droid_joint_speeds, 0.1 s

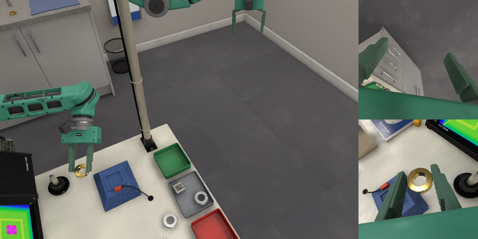R joints -35 -54 15 122 79 127 60, 197 -337 1014, 24 -81 -53, -96 -29 0, 43. L joints 20 40 9 65 136 140 -159, 606 409 1144, 13 -13 -98, 99 3 13, 104. Torso joints 483. Base. Camera 612 -616 1711, -19 62 -76, 96 28 -1

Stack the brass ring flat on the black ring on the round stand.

[0.00, -0.26, 0.04, 0.09, -0.31, 0.77, -0.03, 0.68, 0.00, 0.00, 0.00, 0.00, 0.00, 0.00, 0.00, 0.00, 0.000, 0.000, 0.000, 0.00]
